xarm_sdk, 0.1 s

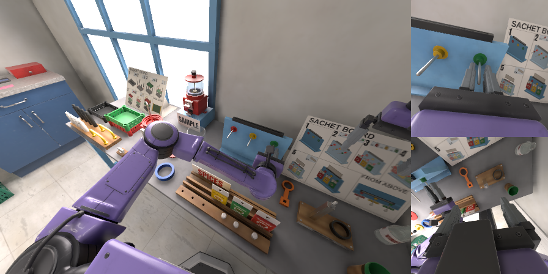R 452 -300 345, 0 0 -100, -46 -89 0, 94. L 576 -128 166, 95 -23 -18, -24 -97 0, 22. Base. Camera 129 25 607, 69 22 -69, 30 -95 0
right.set_servo_cartesian([451.5, -300.0, 345.1, 179.8, 0.2, -27.1])
right.set_gripper_position(850)
left.set_servo_cartesian([575.8, -128.2, 165.6, -178.9, -79.4, -14.9])
left.set_gripper_position(195)
base.move(0.0, 0.0, 0.0)

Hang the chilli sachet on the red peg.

right.set_servo_cartesian([451.1, -299.7, 345.4, 179.8, 0.1, -27.1])
left.set_servo_cartesian([527.5, -119.9, 180.2, -179.6, -70.6, -14.2])
left.set_gripper_position(231)
base.move(0.3, 0.0, 0.0)
